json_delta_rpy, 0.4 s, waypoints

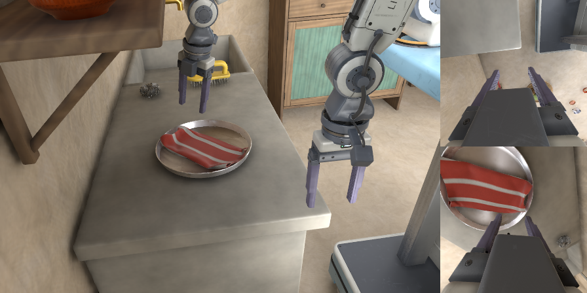R 828 -233 114, 17 -12 -98, 79 -58 21, 52. L 599 137 83, 0 0 -100, -100 3 0, 64. Camera 828 560 511, -7 -82 -56, -99 12 -6

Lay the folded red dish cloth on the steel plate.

{"right": {"position": {"x": -62.5, "y": -2.0, "z": 32.3}, "rotation": {"roll": 0.0, "pitch": 0.6, "yaw": 0.0}, "grip": 0.70}, "left": {"position": {"x": 0.0, "y": 0.0, "z": 0.1}}}
